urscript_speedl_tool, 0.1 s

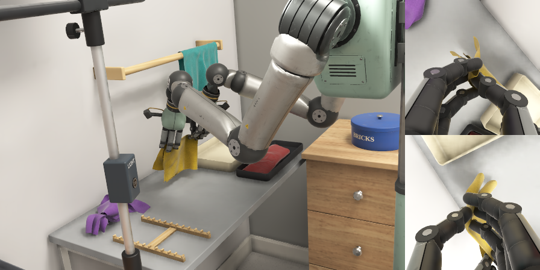R -69 474 1485, -40 90 18, 52 39 -76, 0, tips 0 -9 144, 23 -3 143, 0 9 147, -23 0 146. L -157 473 1386, -28 92 26, -4 -28 96, 0, tips 0 6 143, 23 3 143, 0 -12 147, -23 6 143. Base. Camera 1393, -3 31 95, 100 9 0

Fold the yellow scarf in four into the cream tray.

speedl(in_tool([-0.027, -0.074, 0.018, 0.01, -0.13, -0.43]), a=5) # right
rq_move(255) # right
set_thumb([0.000, 0.000, 0.000]) # right
set_index([0.000, 0.000, 0.000]) # right
set_middle([0.000, 0.000, 0.000]) # right
set_ring([0.000, 0.000, 0.000]) # right
speedl(in_tool([0.015, 0.003, -0.017, -0.08, 0.13, -0.59]), a=5) # left
rq_move(255) # left
set_thumb([0.000, 0.000, 0.000]) # left
set_index([0.000, 0.000, 0.000]) # left
set_middle([0.000, 0.000, 0.000]) # left
set_ring([0.000, 0.000, 0.000]) # left
set_base([0.000, 0.000, 0.00])
